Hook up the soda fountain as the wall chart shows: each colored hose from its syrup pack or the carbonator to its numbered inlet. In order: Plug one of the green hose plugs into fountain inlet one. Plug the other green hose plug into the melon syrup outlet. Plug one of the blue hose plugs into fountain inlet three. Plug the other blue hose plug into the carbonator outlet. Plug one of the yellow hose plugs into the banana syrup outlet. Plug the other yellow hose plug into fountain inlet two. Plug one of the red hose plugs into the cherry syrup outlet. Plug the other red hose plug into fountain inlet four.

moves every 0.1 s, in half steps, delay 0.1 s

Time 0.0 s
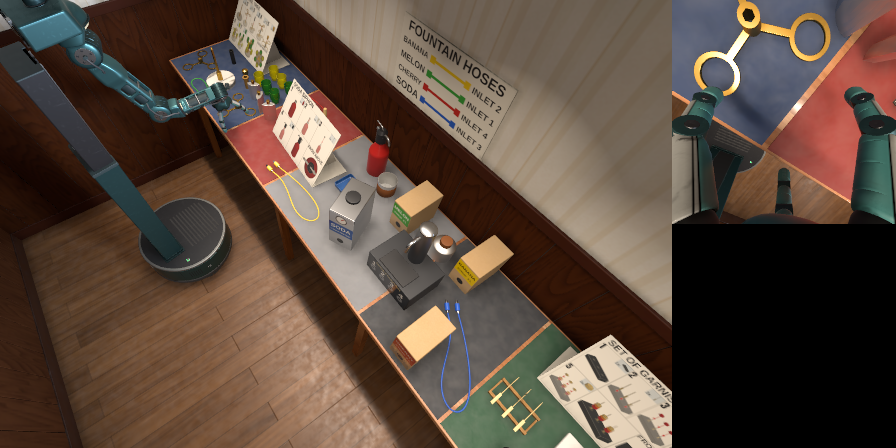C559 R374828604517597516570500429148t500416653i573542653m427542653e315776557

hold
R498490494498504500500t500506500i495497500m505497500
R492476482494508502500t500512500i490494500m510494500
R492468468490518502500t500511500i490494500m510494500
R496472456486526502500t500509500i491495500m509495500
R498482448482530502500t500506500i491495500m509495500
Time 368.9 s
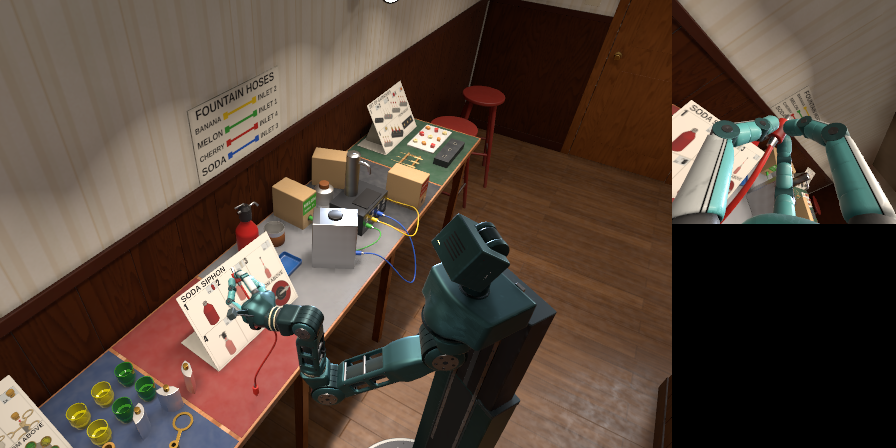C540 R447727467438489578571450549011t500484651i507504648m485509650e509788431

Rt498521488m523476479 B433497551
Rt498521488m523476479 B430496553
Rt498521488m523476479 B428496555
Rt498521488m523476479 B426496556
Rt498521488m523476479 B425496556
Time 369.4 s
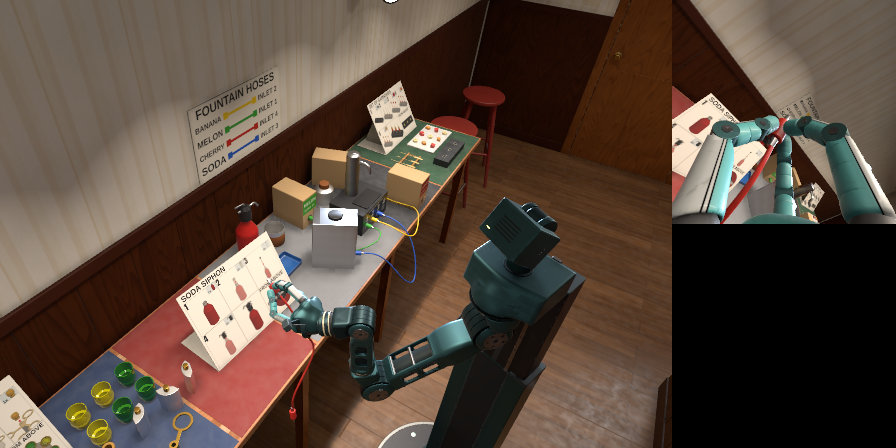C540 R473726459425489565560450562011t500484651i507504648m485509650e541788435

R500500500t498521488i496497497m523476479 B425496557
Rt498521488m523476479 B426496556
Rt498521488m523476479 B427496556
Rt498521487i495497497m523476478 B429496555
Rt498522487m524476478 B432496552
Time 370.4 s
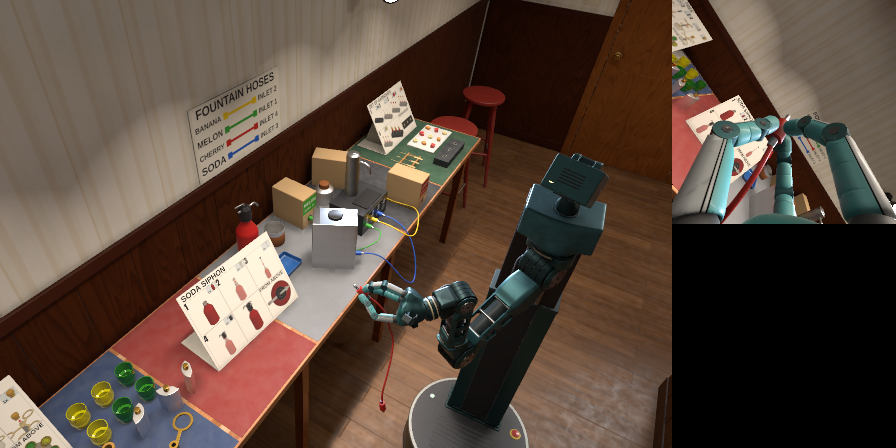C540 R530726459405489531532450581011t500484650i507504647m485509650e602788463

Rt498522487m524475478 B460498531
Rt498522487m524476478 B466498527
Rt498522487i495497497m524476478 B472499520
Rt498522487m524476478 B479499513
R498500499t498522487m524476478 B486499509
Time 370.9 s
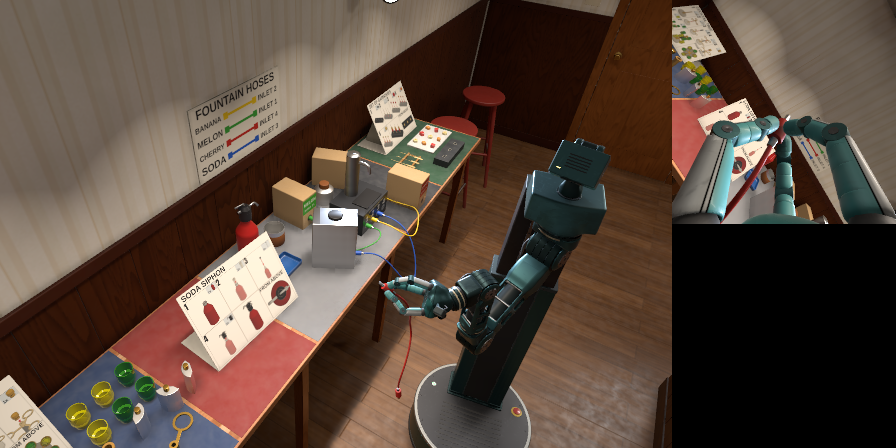C540 R545726463403489520523450584011t500484650i507504647m485509650e616788475

Rt498522487m524476478 B493499506
Rt498522487m524476478
R498502495t498522487m524476478
Rt498522487m524476478
Rt498522487m524476478
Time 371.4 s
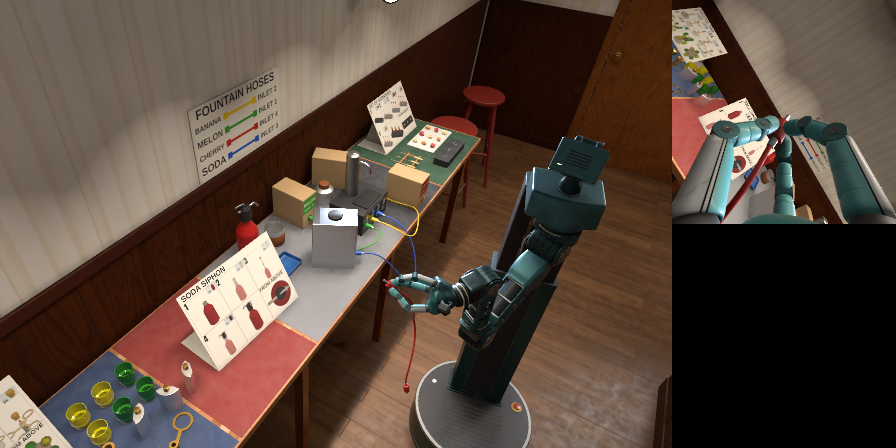C540 R547726465402489519522450584011t500484650i507504647m485509650e618788478

Rt498522487m524476478
Rt498522487m524476478
Rt498522487m524476478
Rt498522487m524476478
Rt498522487m524476478
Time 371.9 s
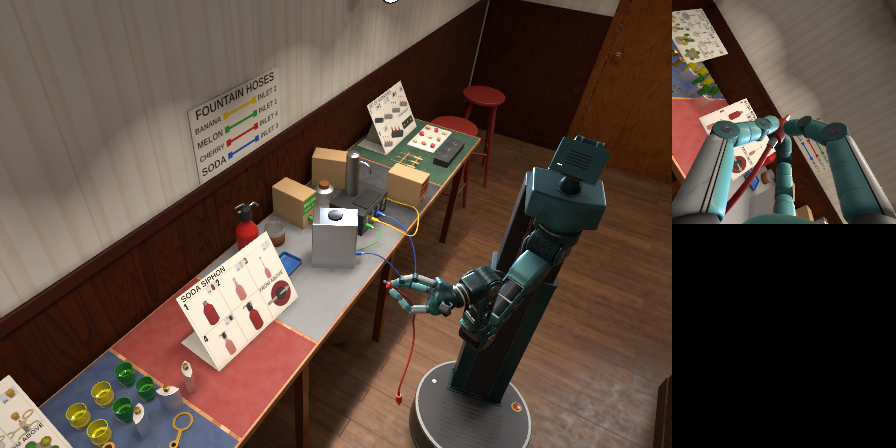C540 R547726465402489518521450584011t500484650i507504647m485509650e619788477

Rt498522487m524476478
Rt498522487m524476478 B500500500
Rt498522487m524476478
Rt498522487m524476478 B497500499
Rt498522487m524476478 B492500498
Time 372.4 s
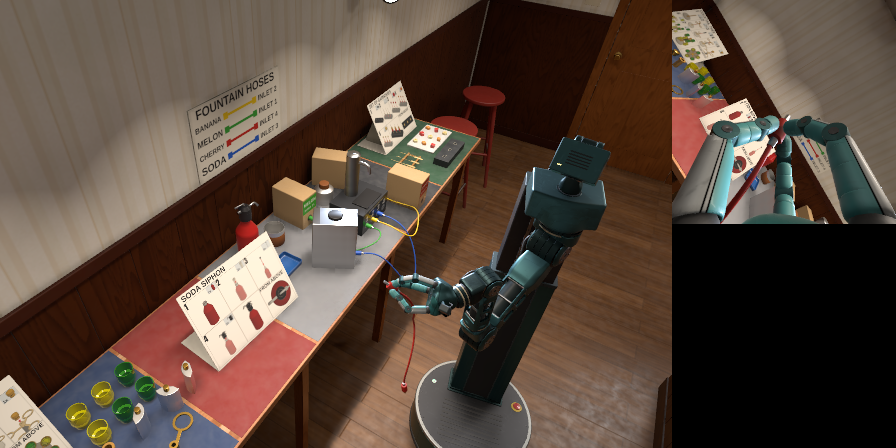C540 R547726464402489518521450584011t500484650i507504647m485509650e619788477

Rt498522487m524476478 B485500495
Rt498522487m524476478 B479500492
Rt498522487m524476478 B472500488
Rt498522487m524476478 B466501485
Rt498522487m524476478 B460501483
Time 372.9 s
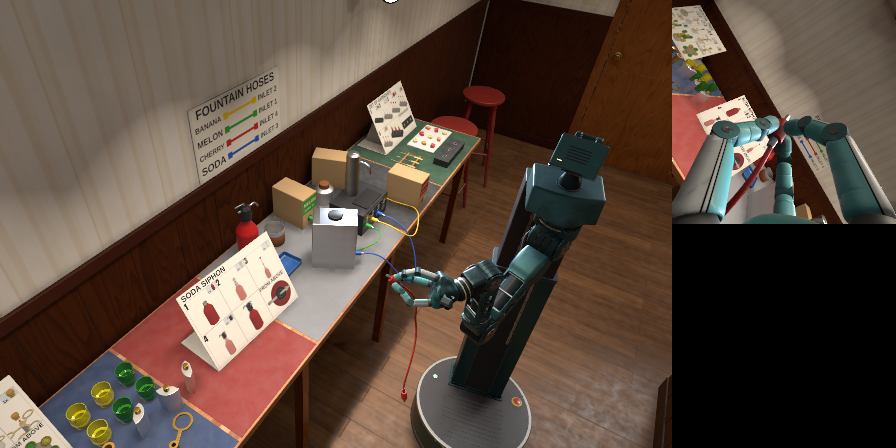C540 R550727472402489519522450584011t500484650i507504647m485509650e621788486

Rt498522487m524476478 B455501483
Rt498522487m524476478 B450502483
Rt498522487m524476478 B445502482
Rt498522487m524476478 B441502483
Rt498522487m524476478 B437502483
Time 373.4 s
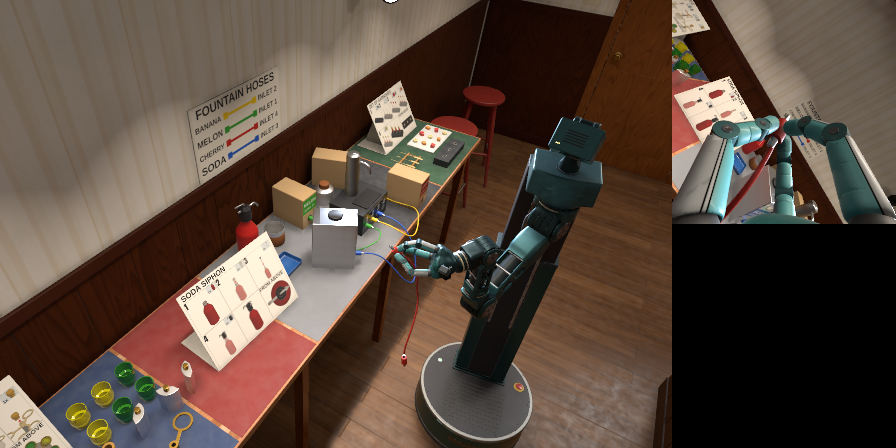C540 R555727502403489524526450583011t500484650i507504647m485509650e627788512

Rt498522487m524476478 B433502482
Rt498522487m524476478 B430502483
Rt498522487m524476478 B428502483
Rt498522487m524476478 B426502483
Rt498522487m524476478 B425502483
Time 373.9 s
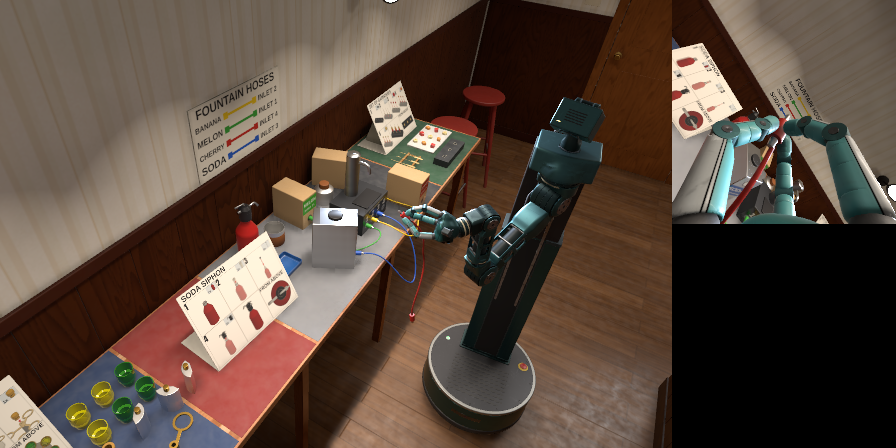C540 R565727544405489530531450581011t500484650i507504647m485509650e638788548

Rt498522487m524476478 B424502483
Rt498522487m524476478 B424502483
Rt498522487m524476478 B425502483
Rt498522487m524476478 B426502484
Rt498522487m524476478 B427502485
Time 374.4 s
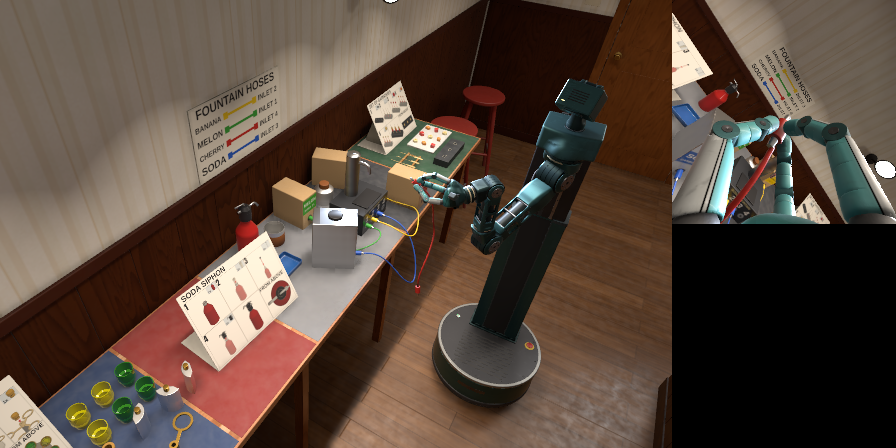C540 R580726589407489536536450579011t500484650i507504647m485509650e653788588

Rt498522487m524476478 B430502485
Rt498522487m524476478 B433502486
Rt498522487m524476478 B435502487
Rt498522487m524476478 B440501488
Rt498522487i494497496m524476478 B444501488
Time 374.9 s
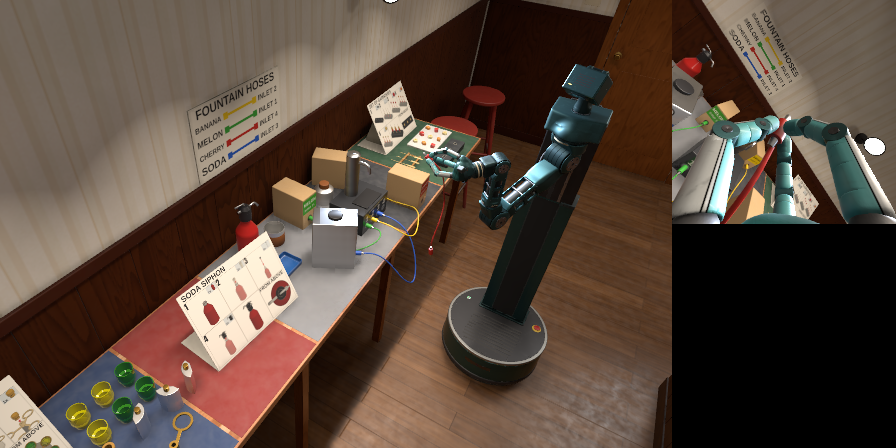C540 R597726629410489542541450576011t500484650i507504647m485509650e669788624

Rt498522487m524476478 B449501489
Rt498522487m524476478 B453501489
Rt498522487m524475478 B459501492
Rt498522487m524475478 B464501493
Rt498523486i493496496m524475477 B471501495
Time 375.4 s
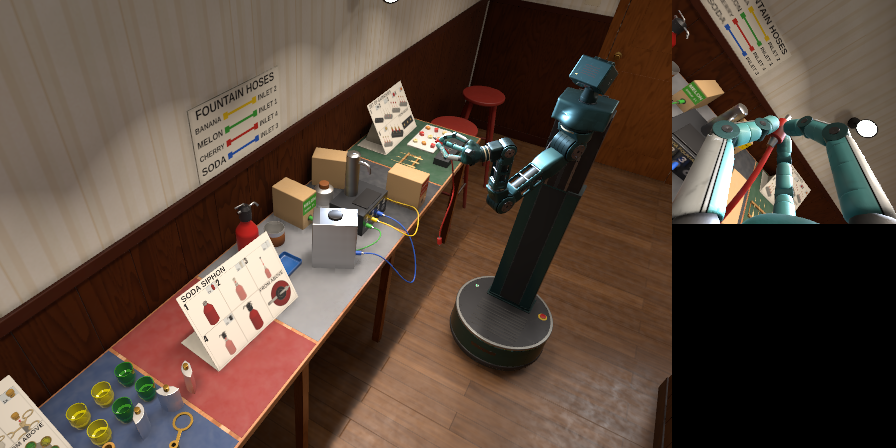C540 R610726657412489546544450575011t500484650i507504647m485509650e682788649

Rt498523486m525475477 B477501496
Rt498523486m525475477 B483500498
Rt498522486m525475477 B490500499
Rt498522486m524475477
Rt498522486m524475477
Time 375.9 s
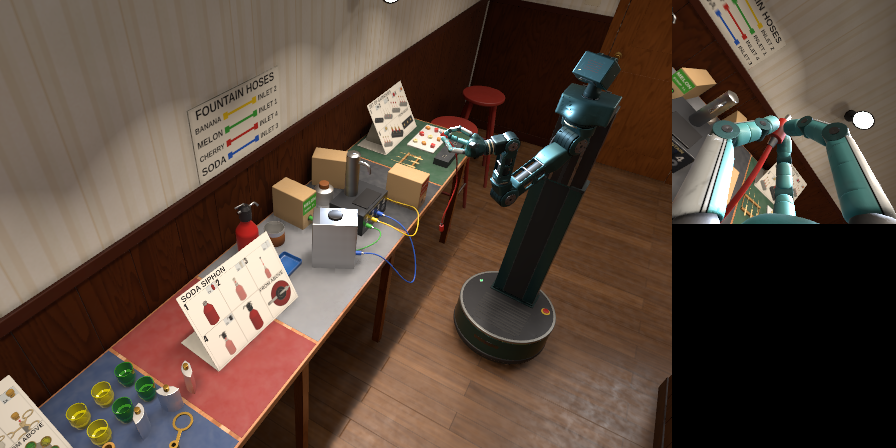C540 R617726668412489547545450574011t500484650i507504647m485509650e688788659

Rt498523487m525475477
Rt498523486m525474476
Rt498523486m526474476
Rt498523486m525474476
Rt498523486m525474476
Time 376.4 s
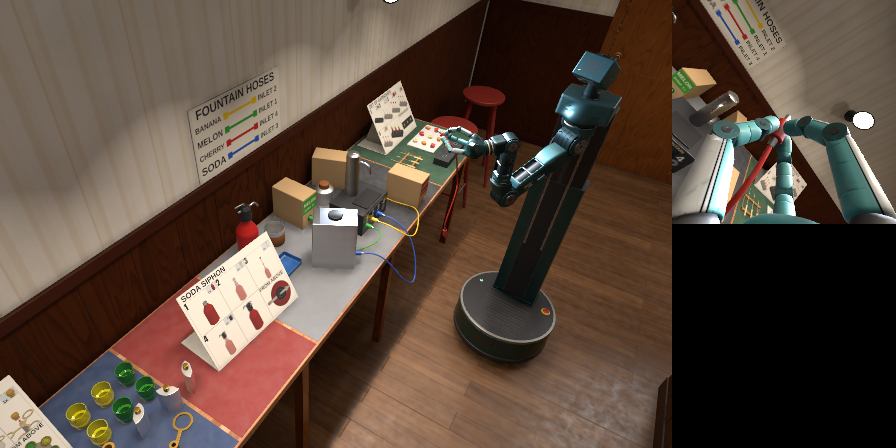C540 R616727668412489547546450574011t500484650i507504647m485509650e688788659

Rt498523486m525475476
Rt498523486m525475476
Rt498523486m525475476
Rt498523487m525475477
Rt498523487m525475477
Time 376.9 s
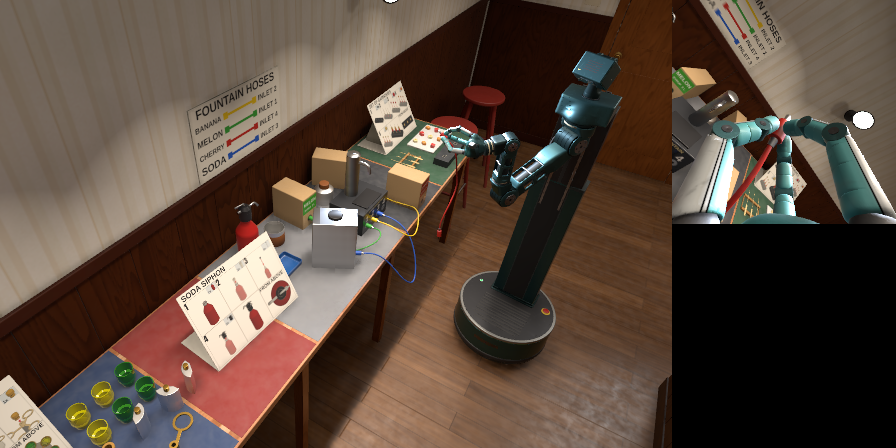C540 R616727668412489547546450574011t500484650i507504647m485509650e688788659

Rt498523487m525475477
Rt498523486m525475477
Rt498522486m524475477
Rt498522487i494497497m524475478
Rt498522487m524475478
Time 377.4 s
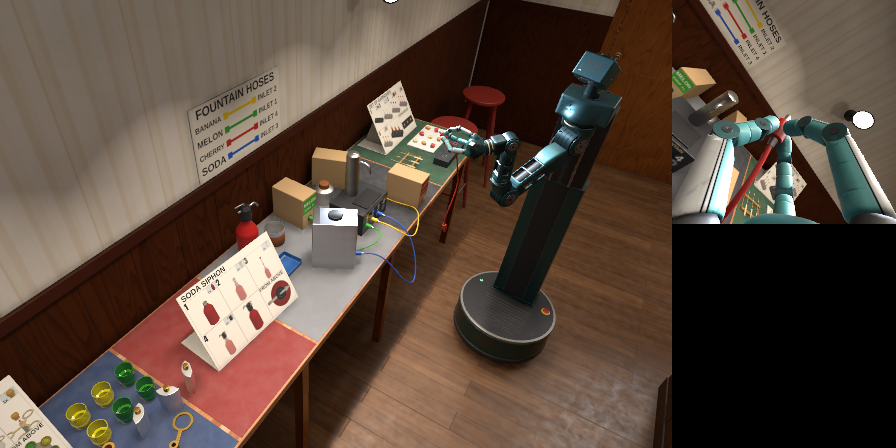C540 R616726668412489547546450574011t500484650i507504647m485509650e688788659

Rt498522487m524475478
Rt498522487m524475478
Rt498522487m524475478
Rt498522487m524475478
Rt498522487m524475478
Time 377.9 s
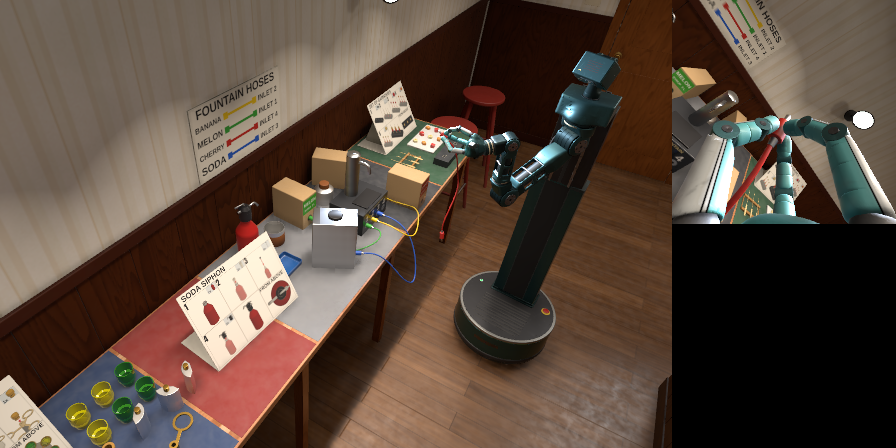C540 R616726668412489547546450574011t500484650i507504647m485509650e688788659

R502502501t498522487m524475478
R509518510t498522487m524475478
R516538522499504497500t498522487m524476478
R527560533496508494500t498522487m524476478
R533576538495510491500t498522487m524476478
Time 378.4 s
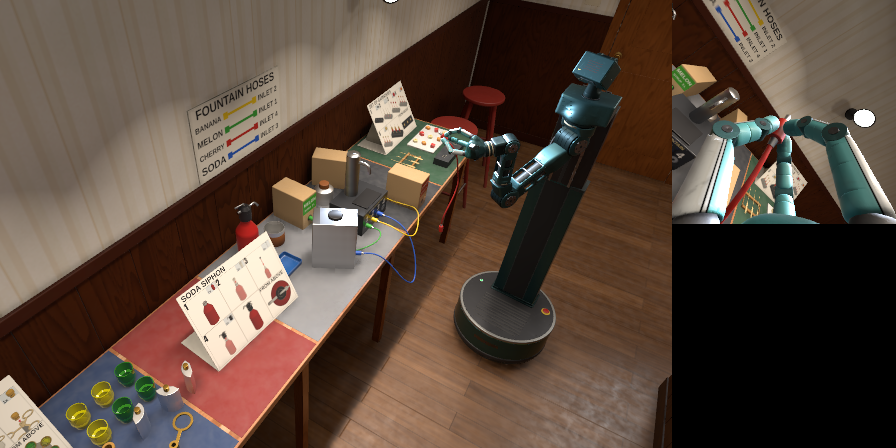C540 R618730670413490548546450573011t500484650i507504647m485509650e690792661

R537582540495512491500t498522487m524476478
R538584538495514491500t498522487m524476478
R538584538494516489500t498522487m524476478
R536586537494514489500t498522487m524475478
R535586535494512489500t498523486i492496495m525475476
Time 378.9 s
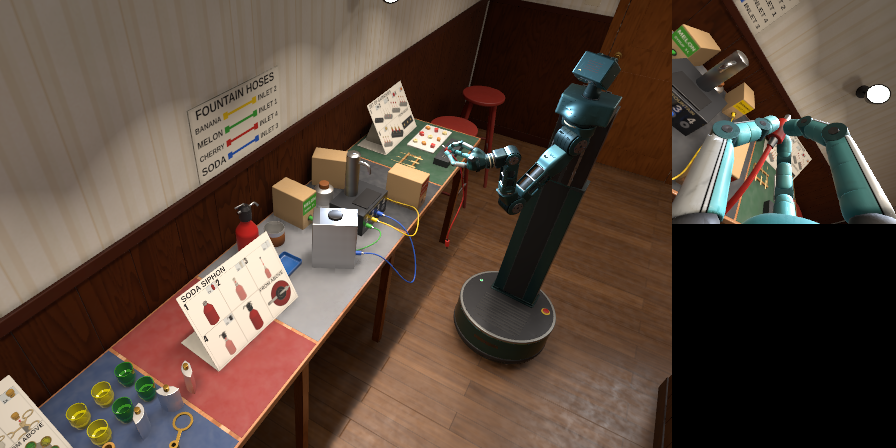C540 R628752681418499557550449570011t500484650i507504647m485509650e704806667

R535586535494512489500t498522487i494497496m524476478
R531588533492510488500t498522487m524476478
R528590532493506486500t498522487i494497497m524475478
R526590531493504486500t498522487m524475478
R524592530493502486500t498522486m525475477
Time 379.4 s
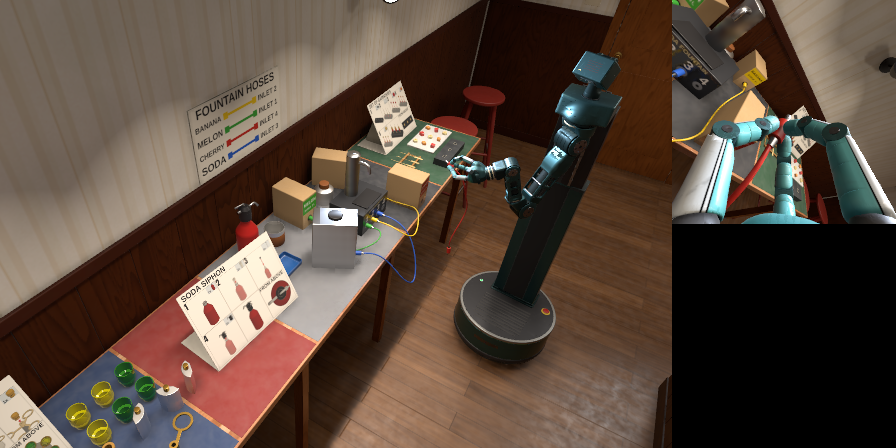C540 R636776690424511564551448569011t500484650i507504647m485509650e722816675

R520594530491498485500t498522486m524475477
R516596529491494485500t498522487m524475478
R512596527491492485500t498522487m524475478
R509596526489492484500t498522487m524475478
R504596526489492484500t498523486i492496495m526474476
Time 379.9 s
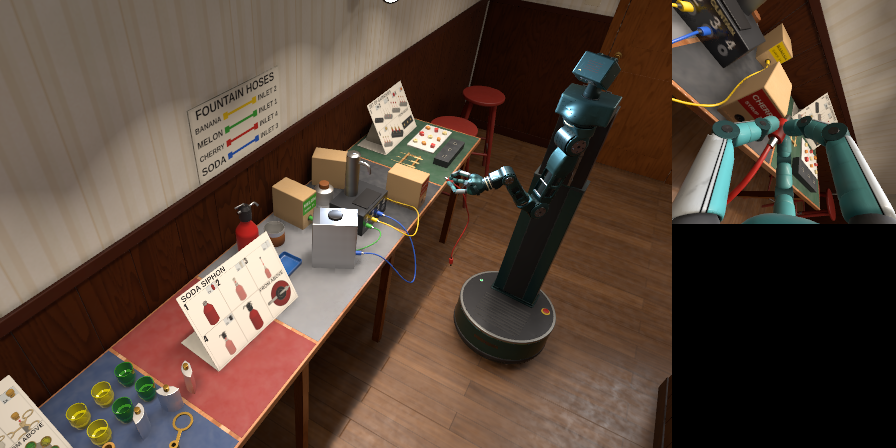C540 R641801698425526561542447574011t500484650i507504647m485509650e741821683

R500596524491490485500t498522487i494497496m524475478
R493596525491488485500t498522487m524475478
R486594527491488485500t498523486i492496495m525475476
R477590529492490488500t498523486m526474476
R467584531494492489500t498527483i488493492m529473471
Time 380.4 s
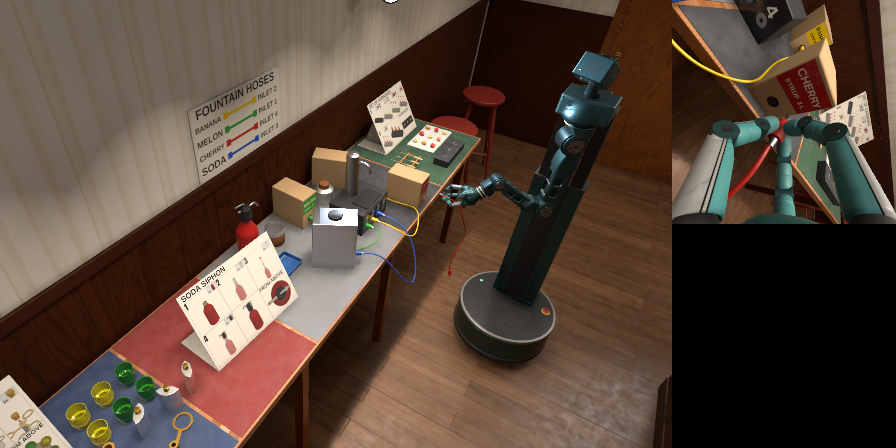C540 R640827704424541551528449582011t500484650i507504647m485509650e749821684

R464562528495494491500t498529480i484491489m533472467
R469538521t498531479i483490488m534471465
R480516511t498529480i484491488m533471465
R494506504t498523486i490495494m526474476
R500500500t498518490i496498498m520477482
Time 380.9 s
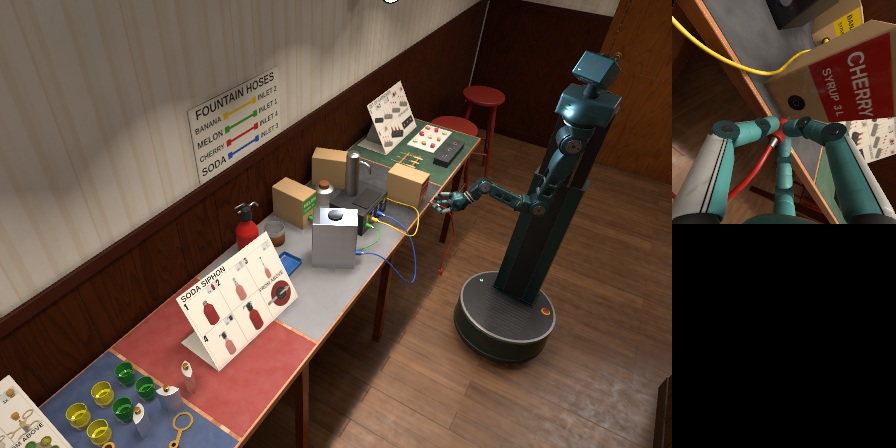C540 R633842710425547547522451584010t500485650i506504646m485509650e743821686

Rt498522487m524475478
Rt498522487m524475478
Rt498522487m524475478
Rt498522487i495497497m524475478
Rt498522487m524475478
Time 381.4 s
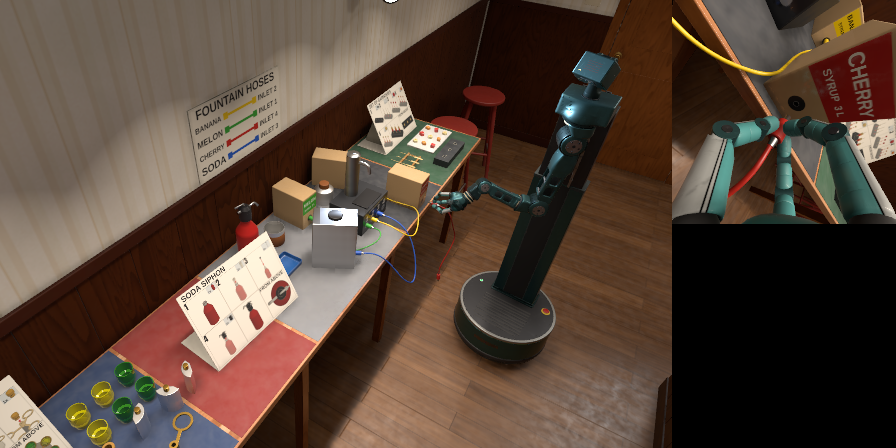C540 R632842711425547546522451584011t500484650i507504647m485509650e743821686

Rt498522487m524475478
Rt498522487m524475478
Rt498522487m524475478
Rt498522487m524475478
Rt498522487m524475478
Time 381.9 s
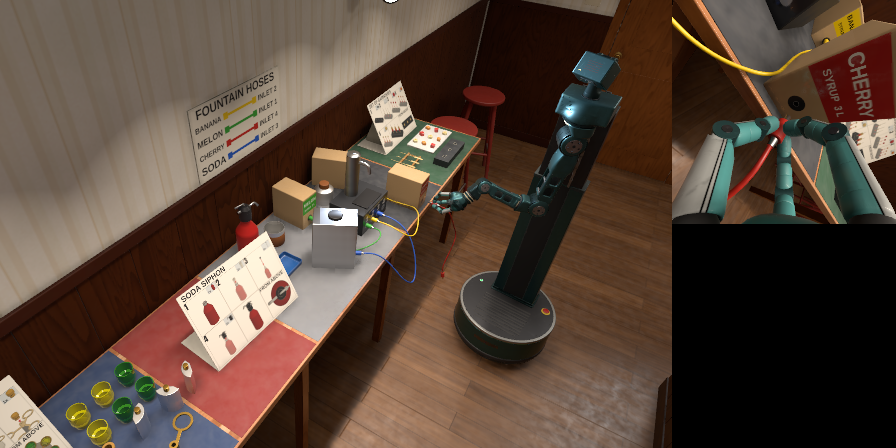C540 R632842710425547546522451584011t500484650i507504647m485509650e743821686

Rt498522487m524475478
Rt498522487m524475478
Rt498522487m524475478
Rt498522487m524475478
Rt498522487m524475478
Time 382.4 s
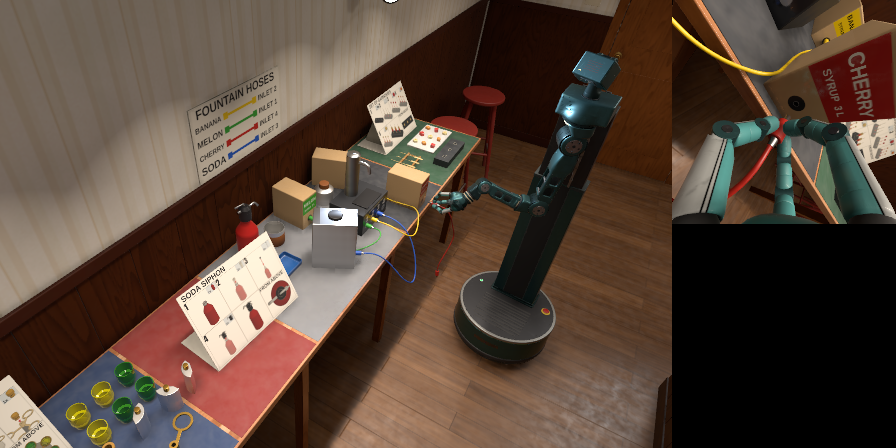C540 R632842710425547546522451584011t500484650i507504647m485509650e743821686

R499500502t498522487m524475478
R491500505503500499500t498522487m524475478
R481498509507498499500t498522487m524475478
R476498511510498498500t498522487m524475478
R476498511507500499500t498522487m524475478
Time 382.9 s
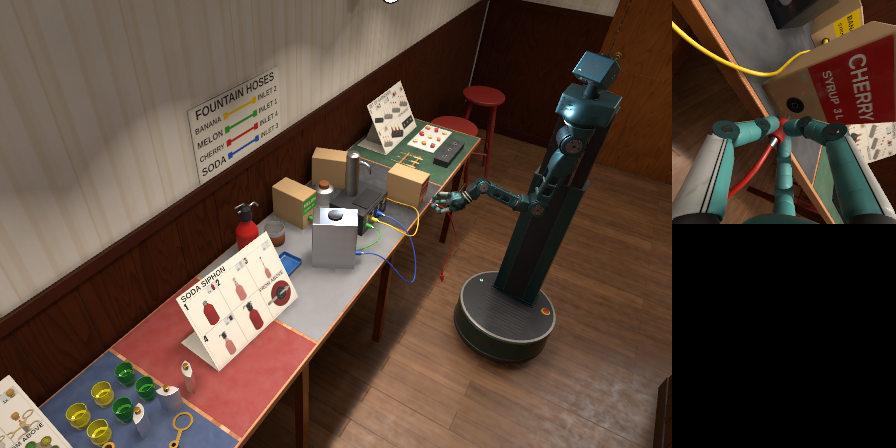C540 R631842712425546547521449583011t500484650i507504647m485509650e741821686

R481498509505500498500t498522487m524475478
R486498507t498522487m524475478
R491500505t498522487m524475478
R494500504t498522487m524475478
R496500505t498522487m524475478
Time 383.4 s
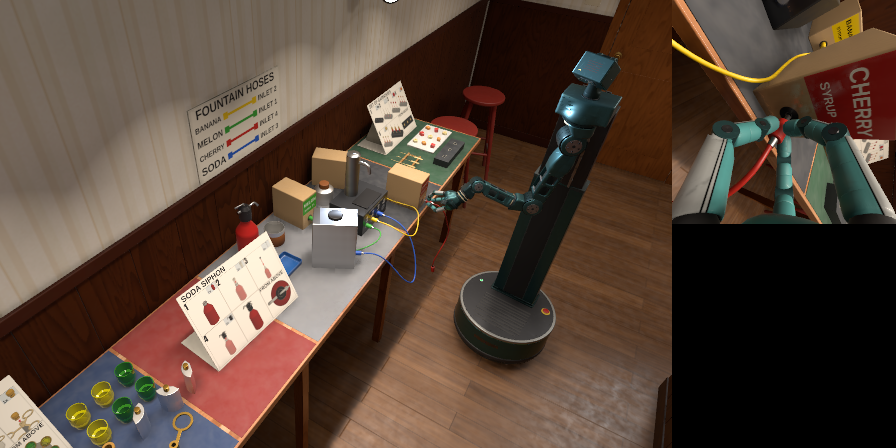C540 R626841714425545549520445581011t500484650i507504647m485509650e736820687

R496502505t498522487m524475478
R497502503t498522487m524475478
R495500502t498522487m524475478
R495498502t498522487m524475478
R495498502t498522487m524475478
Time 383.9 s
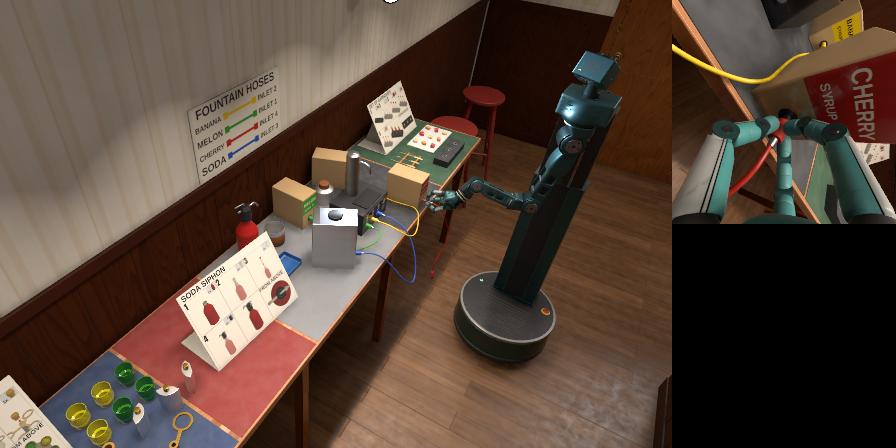C540 R625842715425545549520445581011t500484650i507504647m485509650e735820687

Rt498525484i492495495m527474473
Rt498528482i488493493m530473470
Rt498530479i485492489m533472465
Rt498530479m533472466
Rt498527482i486492490m530472470
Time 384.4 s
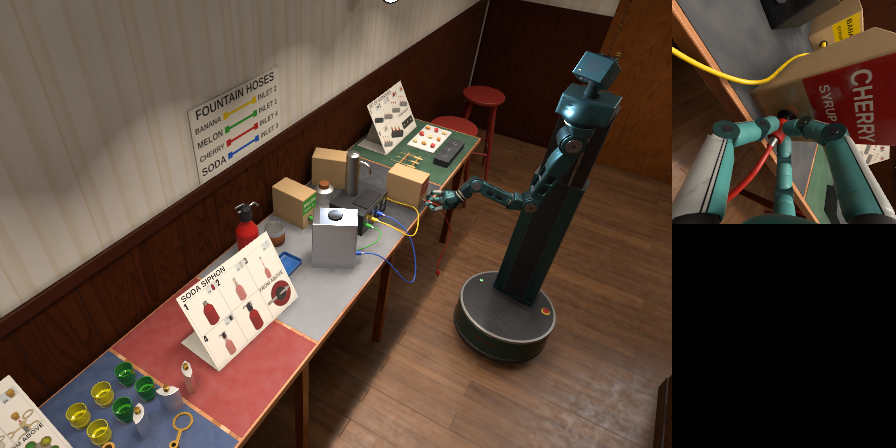C540 R624842715425545549520445581010t500485650i506504647m485509650e734820688

Rt498527483m530473471
Rt498528482m531472469
R497500501497500503500t498529481m532472467
R493500506485500509500t498528481m531472468
R492502509474500515500t498527482m530472470
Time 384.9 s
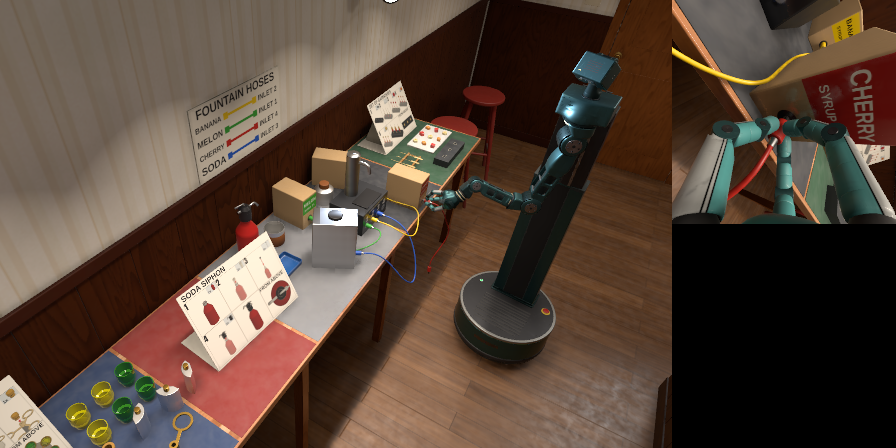C540 R624842715425545549521446582010t500485650i506504647m485509650e734820688

R488502512468500519500t498528482i487493491m530472470
R485504515467500521500t498529480i486492491m532471468
R485506515467500521500t498530480m532471467
R486506513473500517500t498529480m531472468
R480506511497500503500t498528481i487493491m530472469
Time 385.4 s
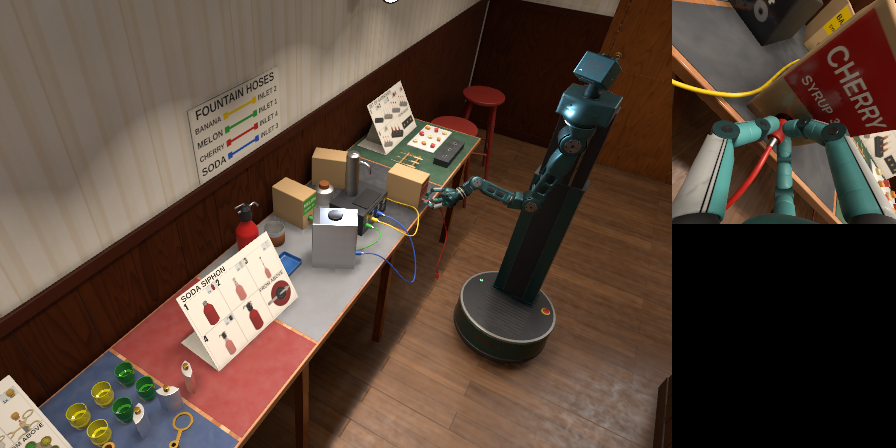C540 R623842717418544537527473592010t500485650i506504646m485509650e736820689

R476506509518500488500t498528481m530472469
R475506507529500482500t500527482i476486479m534480472
R478504506529500484500t500528481i475485477m535480470
R488504503517500490500
R490502502t500529481
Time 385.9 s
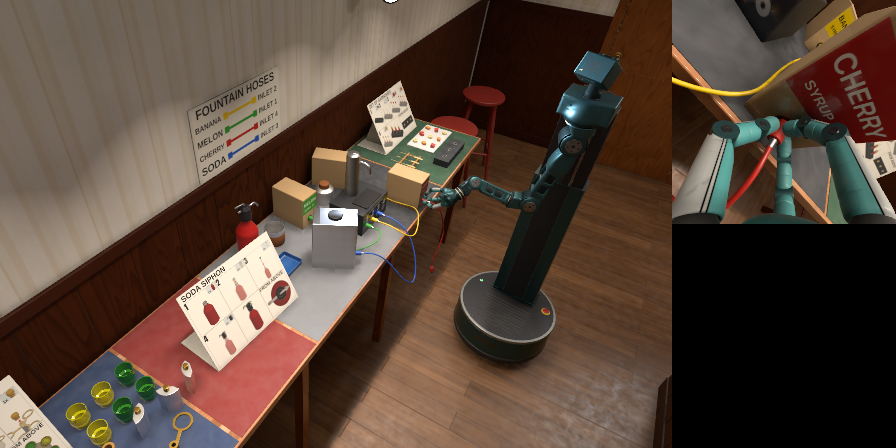C540 R622842717421544542525461589010t500485650i506503646m485509650e733819689

Rm536479470
hold
hold
hold
hold
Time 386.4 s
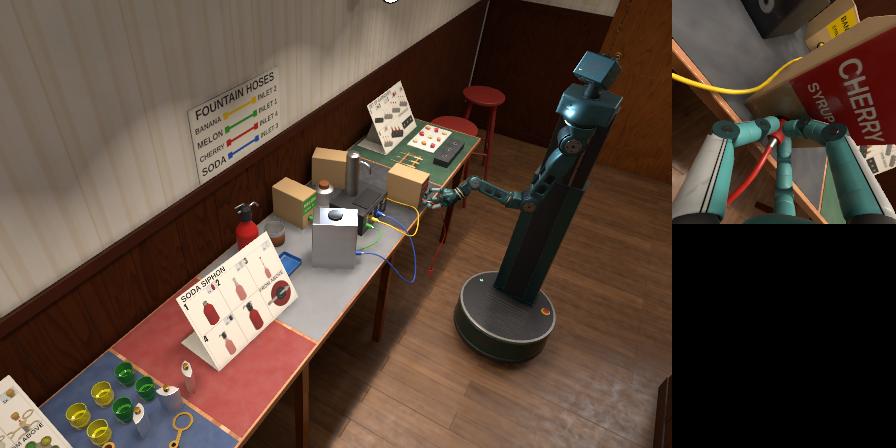C540 R622842717421545543524458588010t500485650i506503646m485509650e733819689

R495500502
R498500499
R501500498
hold
Rt500526483i478487481m534480472
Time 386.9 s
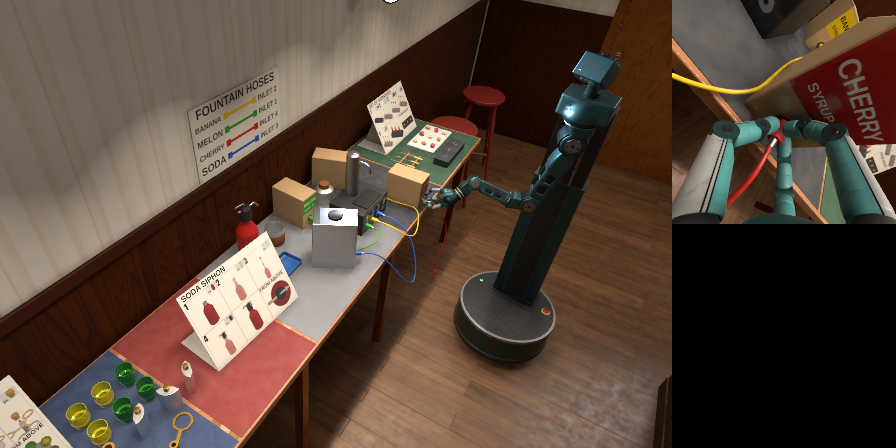C540 R622841717421545543524458588009t500485650i505503645m485509650e734819689

R497500501t500518490i485492489m525486483
Rt500506497i495497497m509495496
Rt500499500i501500500m500500501
R501500498t500499500i501501500m499500500
R509500495t500501499m501499499
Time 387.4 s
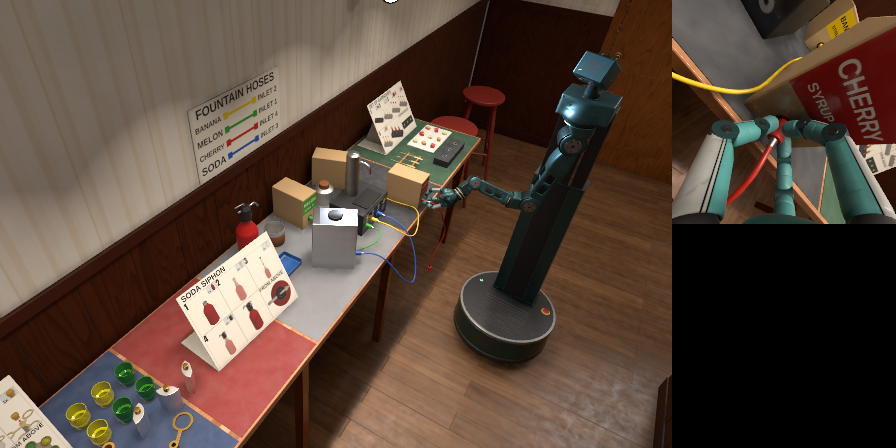C540 R622841717421545543524458588012t500483651i506503646m484509651e734819689

R518496488t500501499m501500499
R529490482t500498499i502501500m499500499
R541474476
R543464475t500498500i504502501
R529474484t500497502i508505504m498501501
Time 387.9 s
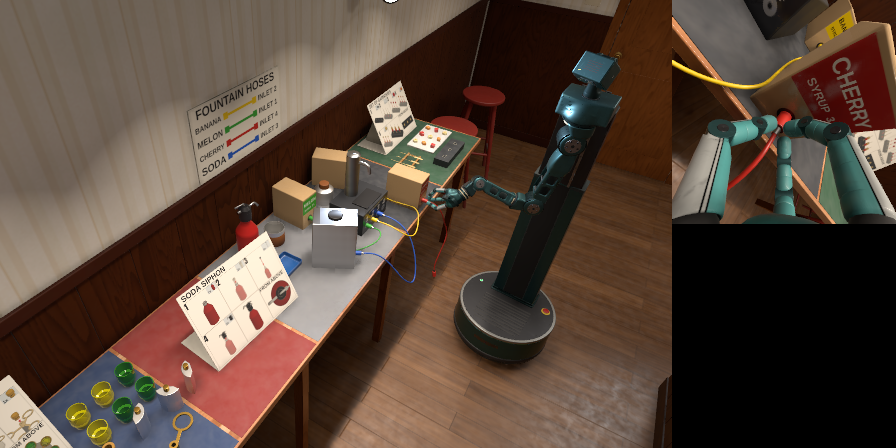C540 R628839714421545543524458588016t500481650i508504646m482510651e739820687

R509490493t500496502i510506505
R500498500i509505505m498501502
Rt500498501i506503503
hold
Rt500499501i502501501m499500500
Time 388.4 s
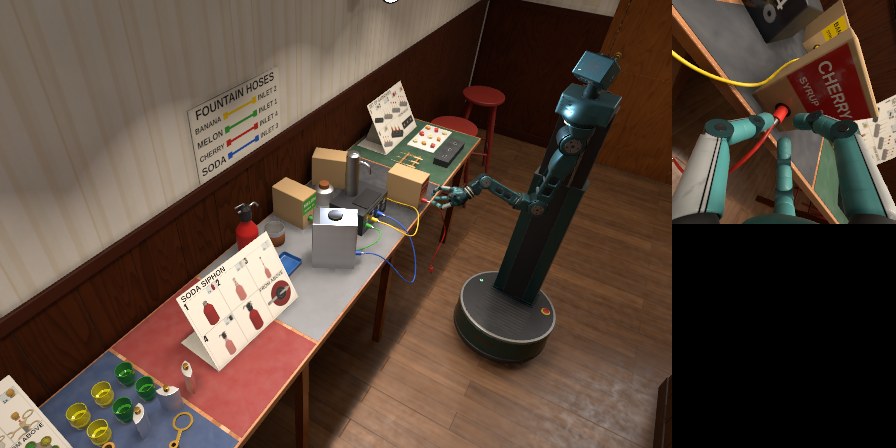C540 R631835711421545543524458588029t500477652i519511651m480512653e742821686

hold
hold
hold
hold
hold
